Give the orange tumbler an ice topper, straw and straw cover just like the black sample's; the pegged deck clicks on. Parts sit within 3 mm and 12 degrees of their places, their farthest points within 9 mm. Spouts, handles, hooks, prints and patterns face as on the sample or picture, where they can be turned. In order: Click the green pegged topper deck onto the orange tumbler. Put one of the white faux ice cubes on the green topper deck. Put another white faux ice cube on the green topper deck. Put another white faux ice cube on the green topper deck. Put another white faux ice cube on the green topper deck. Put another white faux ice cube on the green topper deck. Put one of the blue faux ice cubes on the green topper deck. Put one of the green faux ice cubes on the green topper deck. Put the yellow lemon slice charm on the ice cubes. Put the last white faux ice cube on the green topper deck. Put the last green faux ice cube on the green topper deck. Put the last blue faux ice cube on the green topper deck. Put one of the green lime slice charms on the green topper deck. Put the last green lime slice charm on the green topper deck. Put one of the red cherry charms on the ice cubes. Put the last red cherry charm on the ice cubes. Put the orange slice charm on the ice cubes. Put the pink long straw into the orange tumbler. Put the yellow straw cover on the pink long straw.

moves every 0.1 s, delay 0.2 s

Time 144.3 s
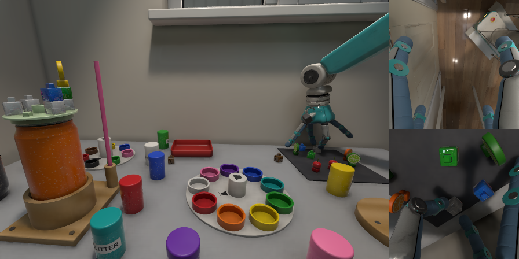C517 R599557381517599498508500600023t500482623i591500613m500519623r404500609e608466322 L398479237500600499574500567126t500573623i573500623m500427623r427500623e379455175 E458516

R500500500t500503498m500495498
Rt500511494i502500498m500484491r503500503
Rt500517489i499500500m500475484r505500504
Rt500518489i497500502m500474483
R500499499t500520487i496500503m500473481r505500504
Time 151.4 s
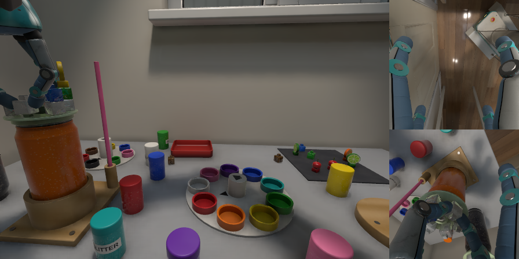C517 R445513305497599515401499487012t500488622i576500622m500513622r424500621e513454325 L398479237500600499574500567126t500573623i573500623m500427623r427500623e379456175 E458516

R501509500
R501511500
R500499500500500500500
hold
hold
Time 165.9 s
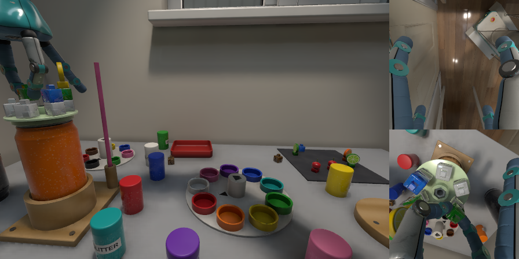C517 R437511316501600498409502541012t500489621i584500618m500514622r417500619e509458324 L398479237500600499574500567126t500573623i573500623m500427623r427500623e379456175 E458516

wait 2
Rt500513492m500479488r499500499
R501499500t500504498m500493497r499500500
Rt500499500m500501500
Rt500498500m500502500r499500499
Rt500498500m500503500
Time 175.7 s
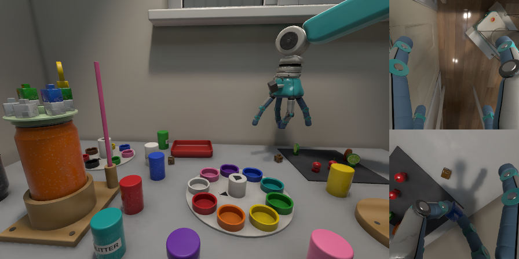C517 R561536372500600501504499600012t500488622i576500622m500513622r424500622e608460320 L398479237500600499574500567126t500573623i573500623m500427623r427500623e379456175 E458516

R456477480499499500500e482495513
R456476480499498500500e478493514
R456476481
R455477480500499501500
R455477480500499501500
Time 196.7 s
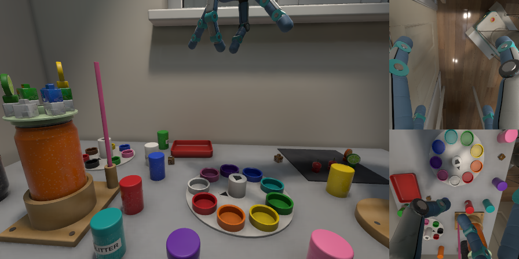C517 R517492331499600499424499435018t500484623i596500608m500515623r404500609e586454333 L398479237500600499574500567126t500573623i573500623m500427623r427500623e379456175 E458516

R546523512500498500500
R545525512
R544527512500499499500
R544527512500498499500
R544527512500498500500
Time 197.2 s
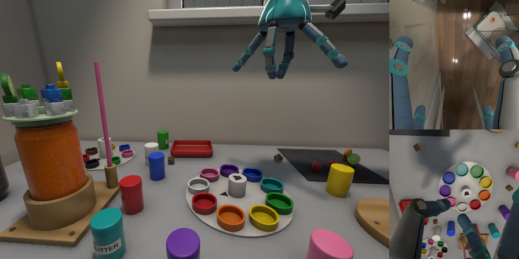C517 R543504338499600499426499433018t500484623i596500609m500516623r404500609e610455317 L398479237500600499574500567126t500573623i573500623m500427623r427500623e379456175 E458516

R544527512e519499471
R544527512500498500500
R544527513
R544527512501498499500
R543527512
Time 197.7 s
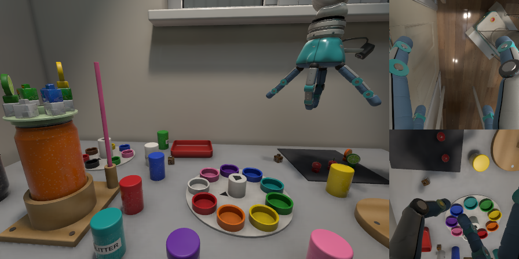C517 R567520345499600499428499431018t500484623i596500609m500516623r404500609e621454300 L398479237500600499574500567126t500573623i573500623m500427623r427500623e379456175 E458516

R544527512500499500500
R545528512500498500500
R543528512
R541527512500499500500
R536525510500498500500e500507507
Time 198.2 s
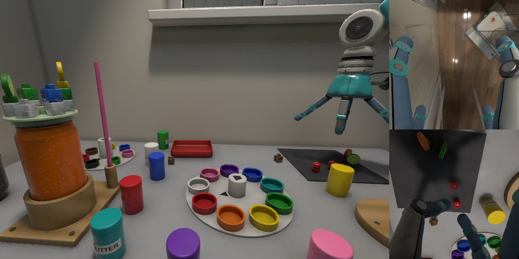C517 R592536352500600499430499429018t500484623i596500609m500516623r404500609e623453294 L398479237500600499574500567126t500573623i573500623m500427623r427500623e379456175 E458516

R528523508
R518518505
R509512502
R503505500
hold
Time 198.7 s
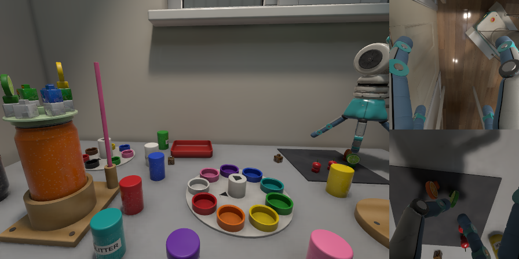C517 R607549356500600499431499427018t500484623i596500609m500516623r404500609e623455298 L398479237500600499574500567126t500573623i573500623m500427623r427500623e379456175 E458516

R500499500
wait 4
R499499500
hold
hold
hold
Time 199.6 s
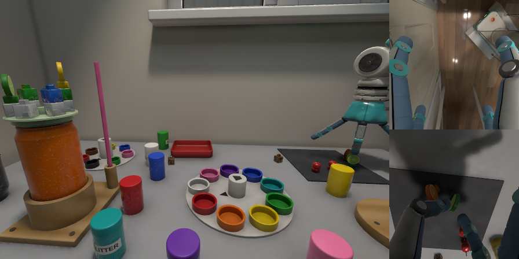C517 R607550357500600500431500427018t500484623i596500609m500516623r404500609e622456299 L398479237500600499574500567126t500573623i573500623m500427623r427500623e379456175 E458516

R500502499
R500505499
R500508499
R500509499501500500500t500504500m500495500
R500507499
R500504499t500505500m500494500
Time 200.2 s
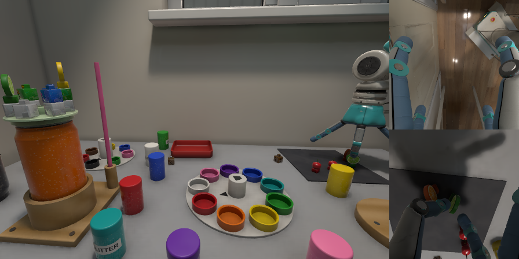C517 R607553356500600500431500427018t500484623i596500609m500516623r404500609e622456300 L398479237500600499574500567126t500573623i573500623m500427623r427500623e379456175 E458516

R500502500t500505500m500494499
Rt500505500m500494499
Rt500505500m500494500
R501499499t500501499m500498499
Rt500508495i498500502m500487492r501500501
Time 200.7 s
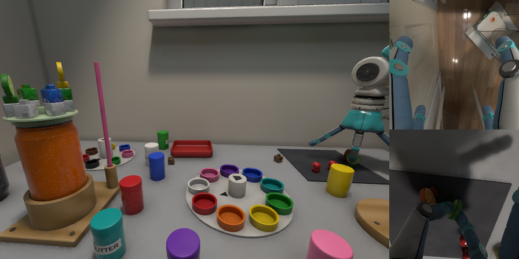C517 R607556356500600500431500427005t500491623i596500609m500509623r404500609e621456301 L398479237500600499574500567126t500573623i573500623m500427623r427500623e379456175 E458516

Rt500516488i495500504m500476481r503500503
Rt500521485m500471476r506500505
Ri495500504m500473477r507500505
R500497500i495500504m500473478r506500504
R500492500i495500504r505500504
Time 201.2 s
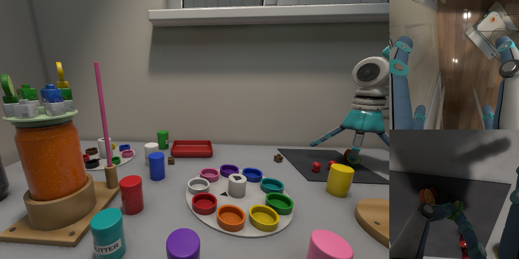C517 R607556356500600500431500427000t500493622i592500612m500506622r407500611e622456301 L398479237500600499574500567126t500573623i573500623m500427623r427500623e379456175 E458516

R498485499i494500504r506500504
R495477497i494500504
R488471495500498500500i494500504
R478468492500496500500i494500503r503500502
R469468490500495500500r504500502
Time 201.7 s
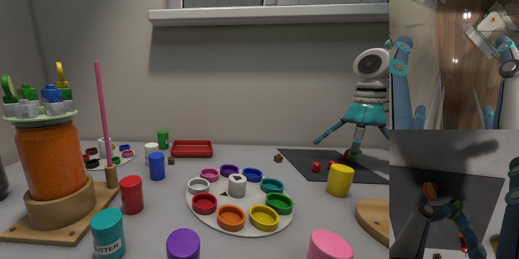C517 R606550356500600500431500427000t500493622i585500617m500506622r416500618e623455298 L398479237500600499574500567126t500573623i573500623m500427623r427500623e379456175 E458516

R462469488500494500500
R458470486500493500500i496500502r502500501e502501496
R457470486500493500500i496500502r502500501
R457470486500493501500
R457470485499493501500
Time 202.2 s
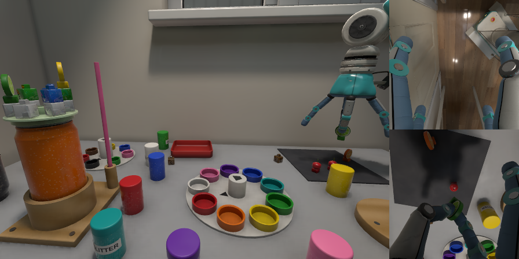C517 R588533350500600501439501420000t500493622i579500620m500506622r421500620e624453293 L398479237500600499574500567126t500573623i573500623m500427623r427500623e379456175 E458516

R457471486499493500500
R457471486500493500500
R457470486500493500500
R457470486500493500500
R457470486500493501500
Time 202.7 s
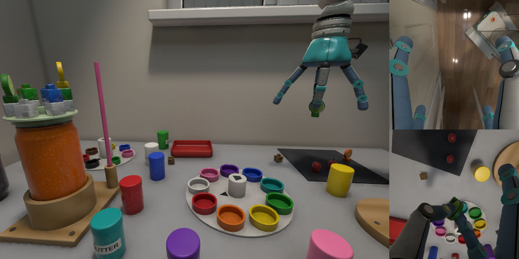C517 R564517342500600501451501413000t500493622i576500622m500506622r422500621e622454299 L398479237500600499574500567126t500573623i573500623m500427623r427500623e379456175 E458516

R457470486499493501500
R457471486499493500500
R457472486500493500500
R455475486500493500500
R454480485500493500500e455496531
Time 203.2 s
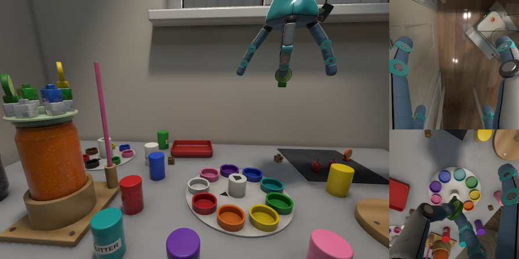C517 R539501335500600500463500407000t500493622i576500622m500506622r422500621e609455317 L398479237500600499574500567126t500573623i573500623m500427623r427500623e379456175 E458516

R453487484500493501500
R451492484500493501500
R450496484500493500500
R449498484500493500500
R449499483500493501500
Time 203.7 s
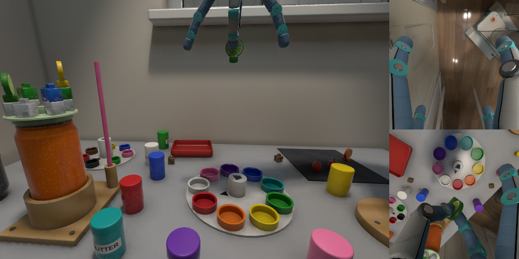C517 R513491326500600500476500403000t500493622i576500622m500506622r422500621e584454334 L398479237500600499574500567126t500573623i573500623m500427623r427500623e379456175 E458516

R449499483500493501500e446497505
R449499483500493500500e446495500
R449498483500493500500
R449499483500493501500
R450499483500493501500
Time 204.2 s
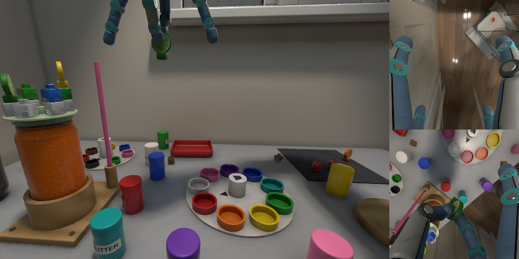C517 R485492317500600500489500401000t500493622i576500622m500506622r422500621e552452338 L398479237500600499574500567126t500573623i573500623m500427623r427500623e379456175 E458516

R451499483500493500500
R451499483500493500500
R456504485500493501500e459500480
R465512488500493501500
R477518492500495501500
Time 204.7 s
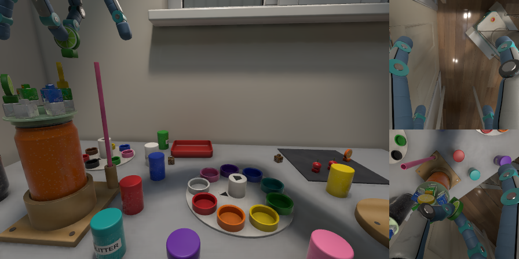C517 R456492308501600499503499400000t500493622i576500622m500506622r422500621e523453331 L398479237500600499574501567126t500573623i573500623m500427623r427500623e379456175 E458516

R488521495500497501500
R495517498
R499510499500499500500
R501504499
hold
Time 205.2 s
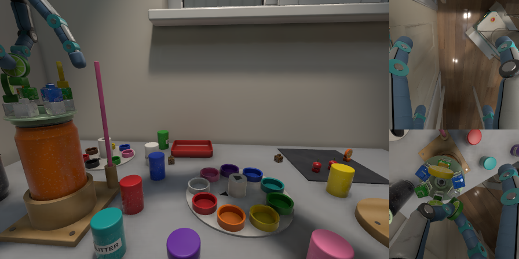C517 R444501305500600499511499401000t500493622i576500622m500506622r422500621e513457326 L398479237500600499574500567126t500573623i573500623m500427623r427500623e379456175 E458516

hold
hold
hold
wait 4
R501500499501501500500
R501502500501504500500
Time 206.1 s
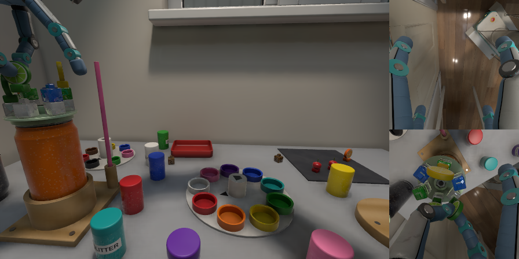C517 R444503304500600499512499401000t500493622i576500622m500506622r422500621e513458327 L398479237500600499574500567126t500573623i573500623m500427623r427500623e379456175 E458516

R500503500501505500500
R500504500500503500500
R500505499500502500500
R501505500
R501504500
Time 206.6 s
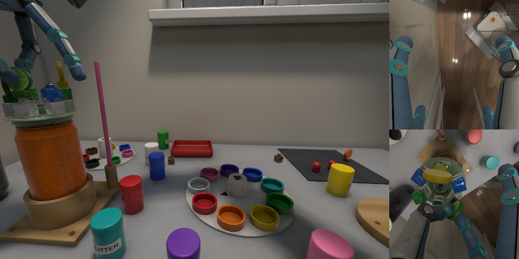C517 R444505305500600500506500400000t500493622i576500622m500506622r422500621e513459327 L398479237500600499574500567126t500573623i573500623m500427623r427500623e379456175 E458516

R501505500
R501507500
R501508500
R501509500
R501511500
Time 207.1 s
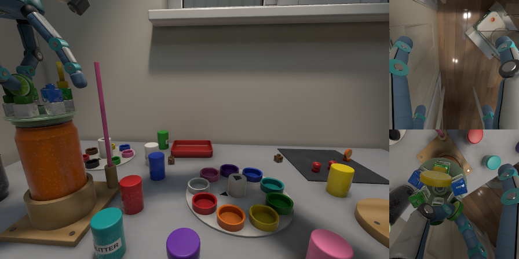C517 R444507305500600501505501400000t500493622i576500622m500506622r422500621e513460327 L398479237500600499574500567126t500573623i573500623m500427623r427500623e379456175 E458516

R500499500500500500500
hold
hold
hold
hold
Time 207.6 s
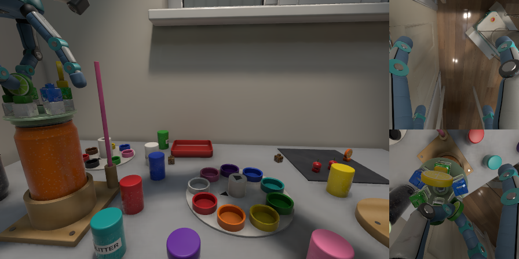C517 R444507305499600501505501400000t500493622i576500622m500506622r422500621e513460327 L398479237500600499574500567126t500573623i573500623m500427623r427500623e379456175 E458516

hold
R502499499500500499500t500518488m500474480r501500500
Rt500508495m500487492
Rt500499500m500501500r499500500
Rt500498500m500502500r499500500
Rt500498500m500503500
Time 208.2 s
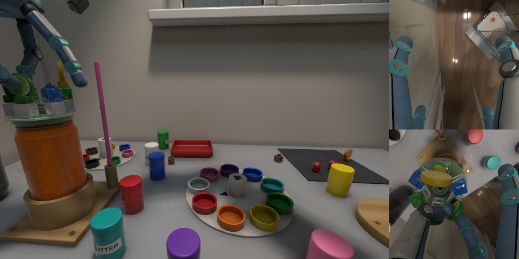C517 R444506305500600501505501400001t500492622i576500622m500506622r423500621e513460327 L398479237500600499574500567126t500573623i573500623m500427623r427500623e379456175 E458516

Rt500497500m500503500
Rm500503500
Ri501500499m500503500r499500499
R500496500t500498500i511500494m500503500r491500495
R500491500m500503501r490500494
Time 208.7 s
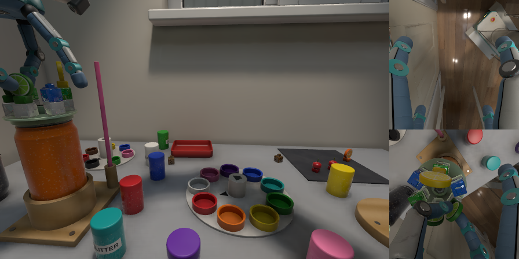C517 R445507305500600501505501400009t500488622i576500622m500510622r422500621e513460327 L398479237500600499574500567126t500573623i573500623m500427623r427500623e379456175 E458516

R503485498t500498501i512500493m500503501r490500493
R509478497500501500500i511500493r494500496
R519473496500503500500t500494501i509500493m500506501r495500496
R529471493500506500500t500494500i507500494
R538472492500507500500i504500496m500505500r491500493
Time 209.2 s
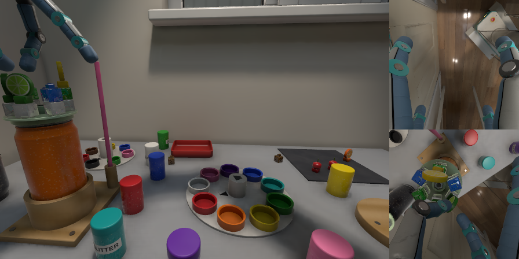C517 R447499304500600500504500400015t500486623i590500613m500514623r413500616e514458327 L398479237500600499574500567126t500573623i573500623m500427623r427500623e379456175 E458516

R544475492500508500500e535483511
R548480496500509500500i502500499
R550486502500509500500r497500497
R551491508499509500500r497500497
R551496513499509500500
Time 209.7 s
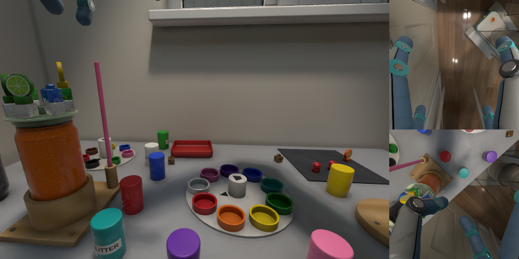C517 R470487302500600501489501401026t500480623i597500608m500519623r406500610e530449332 L398479237500600499574500567126t500573623i573500623m500427623r427500623e379456175 E458516

R551498515500509499500
R551499516500509499500e556500502
R551500516500509500500
R551501516500509500500
R548506517500509499500
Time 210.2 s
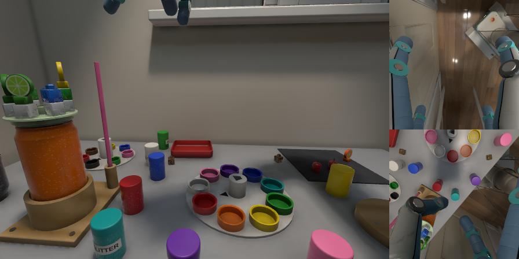C517 R498486310500600500472500404026t500480623i596500608m500520623r406500611e559449337 L398479237500600499574500567126t500573623i573500623m500427623r427500623e379456175 E458516

R545513518500509499500
R541521518500508500500
R539528518500508500500
R538532519500509499500
R536533519500509499500
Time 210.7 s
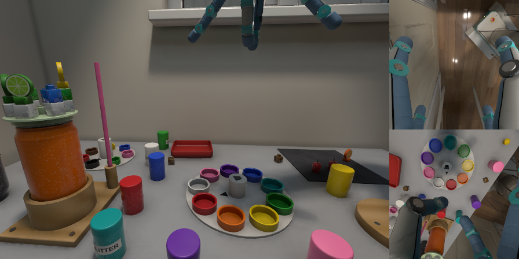C517 R523494319500600500456500410026t500480623i596500608m500520623r406500610e591454330 L398479237500600499574500567126t500573623i573500623m500427623r427500623e379456175 E458516

R536534519500509500500
R536534519500509500500
R536534519500509500500
R536533519500509500500
R536533519500509500500e515499479
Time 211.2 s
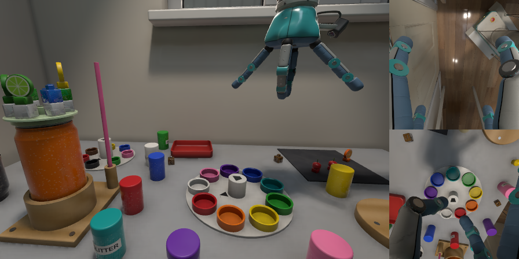C517 R543513330500600500441500419026t500480623i596500608m500520623r406500610e612455314 L398479237500600499574500567126t500573623i573500623m500427623r427500623e379456175 E458516

R536534519500509500500
R535533520501509500500
R536533519500509500500
R535533518500508500500
R532533517501508500500
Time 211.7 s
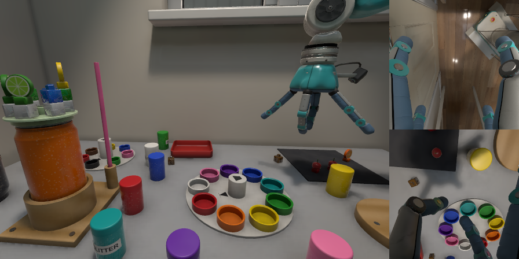C517 R563533341500600499428499431026t500480623i596500608m500520623r406500610e619454303 L398479237500600499574500567126t500573623i573500623m500427623r427500623e379456175 E458516

R526529514501507500500
R519524510500505500500
R511516506
R504508502
R500503500
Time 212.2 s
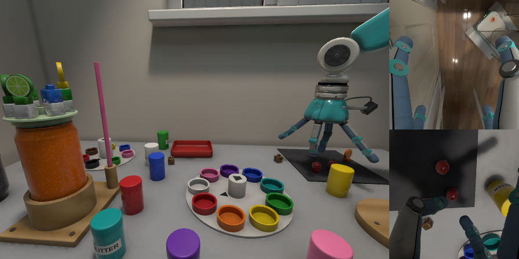C517 R577549349500600499420499440026t500480623i596500608m500520623r406500610e619454305 L398479237500600499574500567126t500573623i573500623m500427623r427500623e379456175 E458516

hold
hold
hold
R501501499500503500500
R501505499500505500500
R501509499501507500500
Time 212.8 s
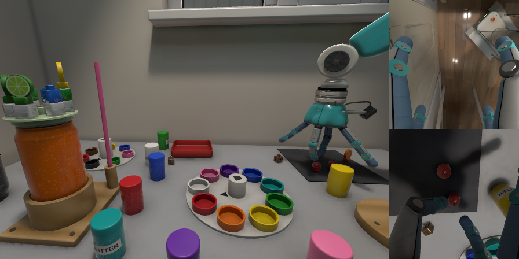C517 R578551349500600500420499440026t500480623i596500608m500520623r406500610e618455306 L398479237500600499574500567126t500573623i573500623m500427623r427500623e379456175 E458516

R501512500501509500500t500504500m500496500r498500498
R501511500500508500500t500505500m500495500
R500508500500506500500t500505500
R500504499
R500501499500501501500t500506497i499500501m500491496r498500498
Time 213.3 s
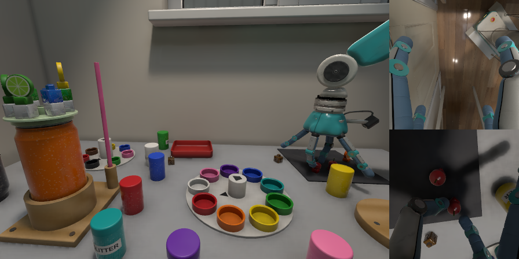C517 R578556349500600500413500451021t500483623i596500608m500517623r406500611e617456308 L398479237500600499574500567126t500573623i573500623m500427623r427500623e379456175 E458516

Rt500513493i497500503m500481489r501500500
Rt500518489i494500505m500474483r503500502
Rt500518489i493500505r504500503
Ri494500505r504500503
R501498499i495500504m500475483
